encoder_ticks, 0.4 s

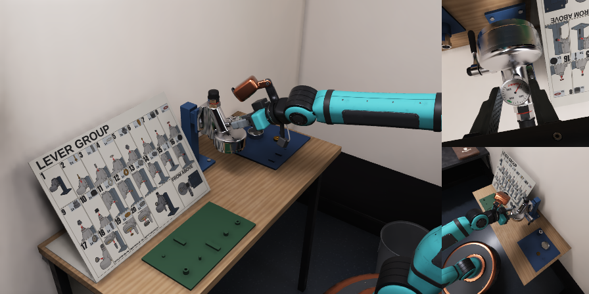R joints -30 -24 124 -23 22 27, 544 243 237, 81 30 -50, -35 94 0, 36. Base. Camera -399 919 906, 70 -45 -55, -55 -84 -1
1704,1777,3458,1781,2300,2355,36,0,0,2048

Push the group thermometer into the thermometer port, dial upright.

1707,1781,3456,1788,2294,2347,27,0,0,2048
